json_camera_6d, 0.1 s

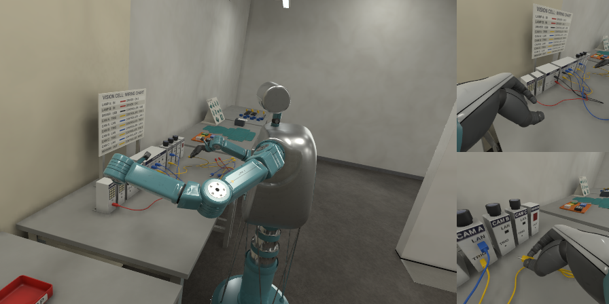R -238 26 1752, -75 66 9, -18 -33 92, 0, tips 16 37 123, 16 57 125, 7 45 63. L -339 117 977, 25 57 78, 83 28 -48, 12, tips 15 -28 125, 15 -66 125, 6 -43 74. Base. Camera 694, 14 -94 -31
{"right": {"position": [-0.238, 0.026, 1.752], "rotation": [-0.638, -0.675, -0.371, -0.184, -0.335, 0.924], "gripper": 0.000, "thumb": [0.016, 0.037, 0.123], "index": [0.016, 0.057, 0.125], "middle": [0.007, 0.045, 0.063]}, "left": {"position": [-0.339, 0.117, 0.977], "rotation": [0.491, -0.772, 0.405, 0.834, 0.281, -0.475], "gripper": 0.012, "thumb": [0.015, -0.028, 0.125], "index": [0.015, -0.066, 0.125], "middle": [0.006, -0.043, 0.074]}, "base": [0.000, 0.000, 0.000]}

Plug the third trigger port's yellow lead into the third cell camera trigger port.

{"right": {"position": [-0.252, 0.017, 1.788], "rotation": [-0.651, -0.717, -0.249, -0.015, -0.316, 0.949], "gripper": 0.000, "thumb": [0.020, 0.066, 0.109], "index": [0.023, 0.028, 0.108], "middle": [0.007, 0.045, 0.063]}, "left": {"position": [-0.339, 0.117, 0.976], "rotation": [0.491, -0.772, 0.404, 0.834, 0.281, -0.475], "gripper": 0.012, "thumb": [0.015, -0.028, 0.125], "index": [0.015, -0.066, 0.125], "middle": [0.006, -0.043, 0.074]}, "base": [0.000, 0.000, 0.000]}
